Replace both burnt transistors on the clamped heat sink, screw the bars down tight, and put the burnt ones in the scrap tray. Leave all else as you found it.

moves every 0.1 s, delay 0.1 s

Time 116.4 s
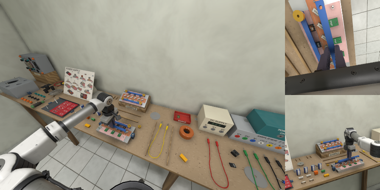C537 R448645348500600501463500407013e407586267

hold
R500500500
hold
R500501500
R499505501500499500500
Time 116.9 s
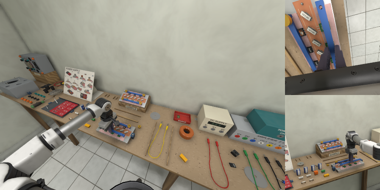C537 R446649344500600500463500407013e406588263

R499510501
R500512501
R501511500
R500510500
R500509500
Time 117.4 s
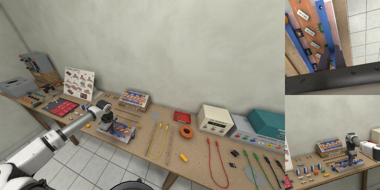C537 R446654344500600500463500407013e406590263

hold
hold
R500501500
hold
R500501500500500500513
hold
